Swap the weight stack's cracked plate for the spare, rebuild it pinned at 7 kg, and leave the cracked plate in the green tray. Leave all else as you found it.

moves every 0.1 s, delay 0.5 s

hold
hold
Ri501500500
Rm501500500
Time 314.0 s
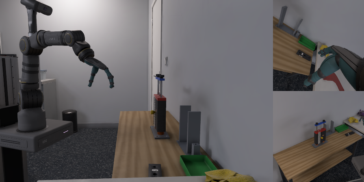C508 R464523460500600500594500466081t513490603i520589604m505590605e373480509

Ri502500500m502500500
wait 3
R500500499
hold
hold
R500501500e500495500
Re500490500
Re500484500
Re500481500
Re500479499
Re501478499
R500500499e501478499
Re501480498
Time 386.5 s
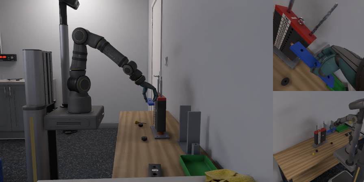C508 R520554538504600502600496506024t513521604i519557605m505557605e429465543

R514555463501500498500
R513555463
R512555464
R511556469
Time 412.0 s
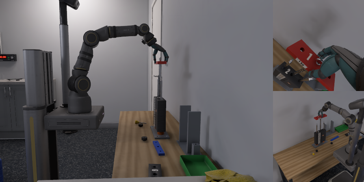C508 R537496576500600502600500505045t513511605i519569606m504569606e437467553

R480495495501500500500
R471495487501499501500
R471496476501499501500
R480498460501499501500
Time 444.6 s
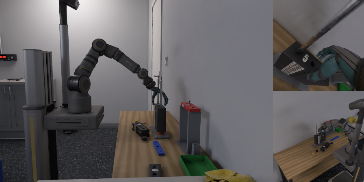C508 R537566575500600496600500492052t513508604i520572605m505572606e445477574

Rt505543483i498479495m499477493
Rt505544482i498477495m499474492
Rt505543482
hold
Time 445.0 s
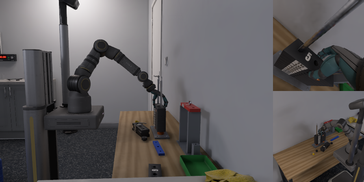C508 R537568575500600497600499492043t512513604i520567605m505571605e446478574

hold
R500486497504499501500
R500471497507499501500
R501457497507499500500
R500452498e482487487
R500448498
R500449499
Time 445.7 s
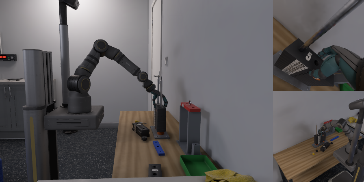C508 R537568575500600498600500493043t513513604i520567605m505571605e446477573

R500450498
R500453498
R500453498
R500453499
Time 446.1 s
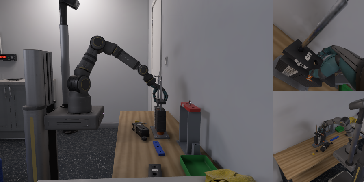C508 R537554575500600504600500494043t513513604i520567605m505571605e441472567

R500453499
R500453499
R500453499
R500455498
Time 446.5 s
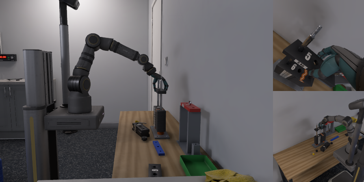C508 R537538575500600504600500494043t514513605i520568606m505571605e436469563

R500462498
R500471499
R500482500
R500490500
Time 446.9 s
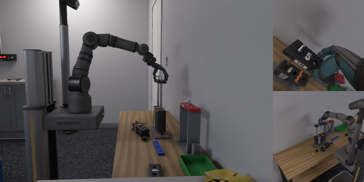C508 R537523575500600504600500494043t513513604i520567606m505571605e434468560

hold
hold
hold
R488496499
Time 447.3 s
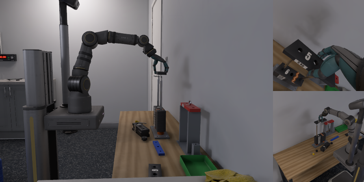C508 R537512575500600504600500494043t514513604i520568606m505571605e434467559

R476497499
R459501498500500501500
R451508498500499501500t503543482i498476494
R454522498501496500500
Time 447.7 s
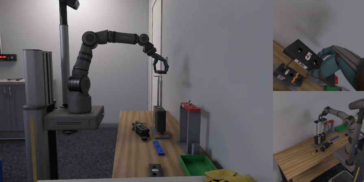C508 R537512575500600504600500494043t514513604i520568606m505571605e434467559

R463534499501494499500
R474547499501492499500e493504470
R482556499500491500500e498502488
R488561498500491500500e502500501
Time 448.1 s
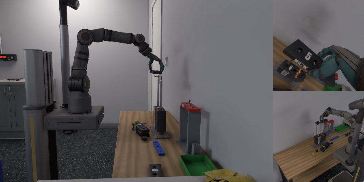C508 R526514575499600504600501494043t514513605i520568606m505571605e427464543

R490562498501491500500
R490561499501492500500
R490559499501493500500
R492546498500495500500
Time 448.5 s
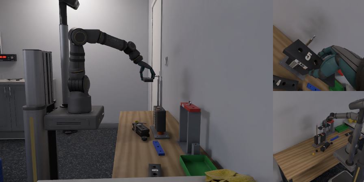C508 R515533574500600504600500504043t513513604i520567605m505571605e424466529

R495530498500497500500
R498519498500498499500
R499516498501498499500
R500517498e510502519
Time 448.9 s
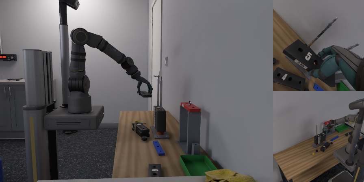C508 R512553575500600505599500512043t513513604i520567605m505571605e426465537

R499518498500499500500e515501513
R498522497500499501500t502543482i498477494m500474492e522498512
R495530497e526504504
R495529498501498501500e526507497
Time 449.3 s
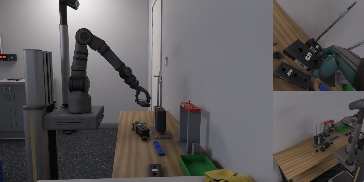C508 R510563574500600505599499516043t513513604i520567605m505571605e428465547

R495526499e524507497
R495529499500498500500e527510500
R496537500501498500500e535515506
R497542499501498500500e540521509
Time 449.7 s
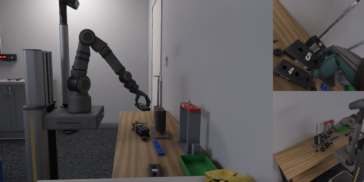C508 R509571574500600505598500518043t511513604i519567605m505571605e434466552

R498538499t506543482e536522509
R498531499t504530491i499485497m500482496e528518507
R498521500t501507499i500496500m500496500
R499513500t500499500i500501500m500501500
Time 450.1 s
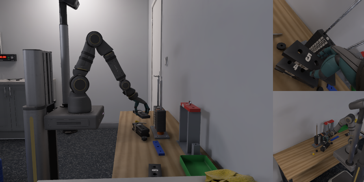C508 R508583574500600505598499520043t510513604i520567605m506571605e444469552

Ri499501500m500501500
R500501499t500500499i499502500m500502500
Rt500499500i500502500m500502500
Rt501493500i500507500m500507500
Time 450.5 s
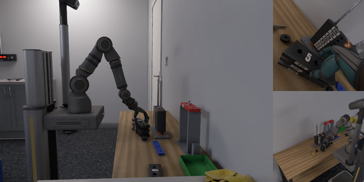C508 R507596574499600505598500521045t510512604i520567605m506571605e456476555

Rt502488500i500511500m500509500
Rt502492500i500507500m500506500
Rt502498501i500501500m500501500
R500493499m499497500
R500482499t501502500m499496500
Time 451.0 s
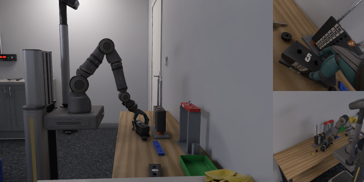C508 R507597574500600505598499521051t510508604i519570605m506574606e457477555

R501467500500501500500
R502455500499503500500
R502456500499504500500
R502467500499504500500
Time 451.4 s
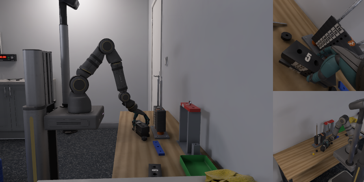C508 R507597574500600505598499521066t512500605i519578606m506581606e457477555

R502478500499504500500
R503483501498504500500
R503484500498504500500
R503484500498504500500
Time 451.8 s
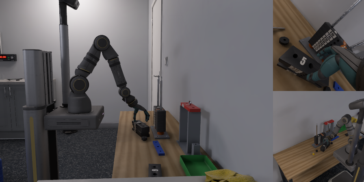C508 R508585574500600504598499519062t513502604i519577606m505577606e444469553

R501487499499504501500
R501486501499504501500
R503485501499506501500
R506479502498508499500e467511550
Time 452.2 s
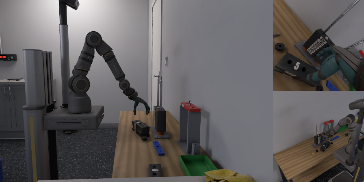C508 R508576574500600503599499513062t513502604i519577606m505577606e437467554

R508474502497510498500e462520559
R511471503497510498500e464526559
R522475504497509498500e484528549
R535483503498508499500e509526538
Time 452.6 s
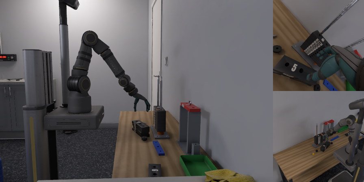C508 R509572574499600501600501509062t513502604i519577606m505577606e431467560

R549494502e534523526
R557501501
R554507501
R544511500
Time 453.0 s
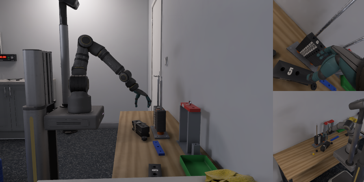C508 R512563575500600498600500496062t513502604i519577606m505577606e420475580

R527518498
R513523497t500504500i500498500m500497500
R504523497500500500500t500510500i500492500m500491500
R501519498t500513500i501489500m500488500
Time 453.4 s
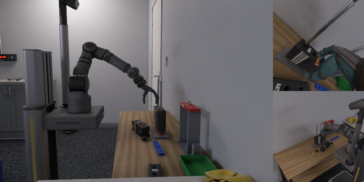C508 R528562576500600497600500492062t513502604i519577606m505577606e434483588

R500512499t500512500i501489500m500491500
Rt500501500i500501499m500499499
Rt502518497i499495499m500491497
Rt503535490i498486498m500482495
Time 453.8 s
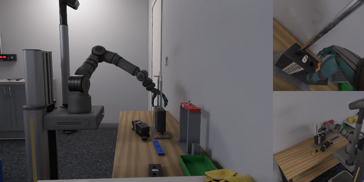C508 R537568576500600497600500492059t513504604i519575606m505575606e442486587

Rt505543483i498479496m499476493
Rt505541484
Rt505543483i498477495m499473492
hold
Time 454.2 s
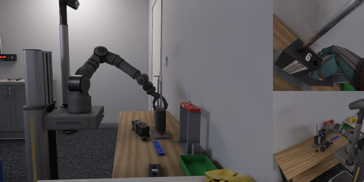C508 R537572575500600497600500492048t512510605i520569605m505572605e444486587

Rt505543482
hold
hold
hold
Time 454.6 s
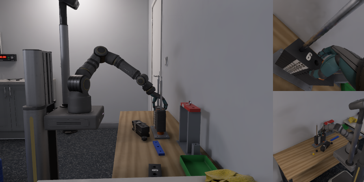C508 R537572575500600497600499492043t512513604i520567605m505571605e444486587

hold
hold
R501500498
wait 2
R500486497504499501500
R500472496507499501500e494484486
R500458496507499500500e488483488
R499453497
R500452498
R500447498
R500447498
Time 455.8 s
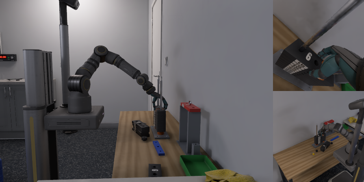C508 R537570575500600500600500493043t513513604i520567605m505571605e443484584

R500449498
R500452498e491497500
R499453498
R499453498
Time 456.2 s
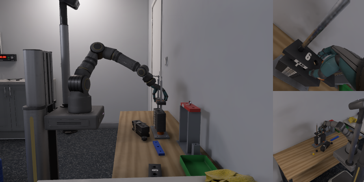C508 R537552575500600503600500494043t513513604i520567605m505571605e438480583

R499453498
R500453498
R500452498
R499452498
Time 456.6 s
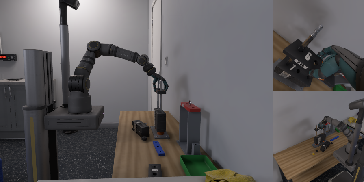C508 R537537575500600503600500494043t514513604i520567605m505571605e434478582

R499456499
R499469500
hold
hold
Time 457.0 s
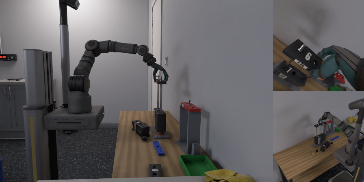C508 R537521575500600503600500494043t513513604i520567605m505571605e433477581

hold
R500497498
Re499494490
Re498487478
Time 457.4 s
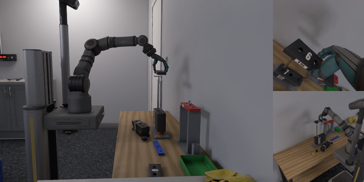C508 R537512575500600503600500494043t514513604i520567605m505570605e433476579

Re498482468
R500496499501500500500e499482465
Re501485466
Re502488468
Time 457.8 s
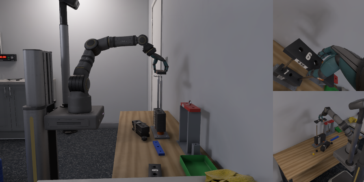C508 R537513575500600503600500493043t514513604i520567605m505570605e433475578

Re502491471
Re503493474
Rt502543481m500474492e503495477
Re503497481
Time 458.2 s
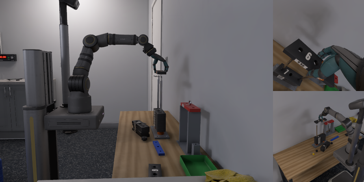C508 R537513575499600504600501493043t514513604i520567605m505570605e433470567

hold
hold
hold
hold
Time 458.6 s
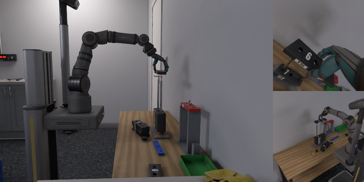C508 R537513575500600504600501493043t514513604i520567605m505571605e434467558

hold
R490497495
R479498491
R465500484
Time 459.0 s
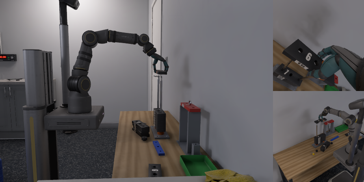C508 R537513575500600504600501493043t512513604i520567605m505571605e434467555

R458504476
R463512466500500500500t505543482
R474519457
R487524450499501500500
R495526447
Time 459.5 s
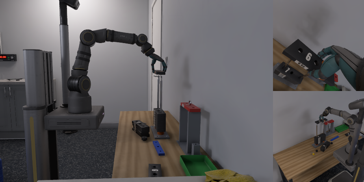C508 R530513572500600504600500493043t511513604i520567605m505571605e429465549

R499528446499501500500
R501528446
R501528446499501499500
R501527446
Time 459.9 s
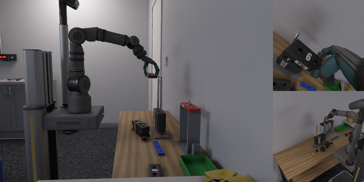C508 R521520559500600504600500493043t512513604i520567605m505571605e420465533

R501528445499501499500t506543482
R502527445
R502527445499501499500
R502527446
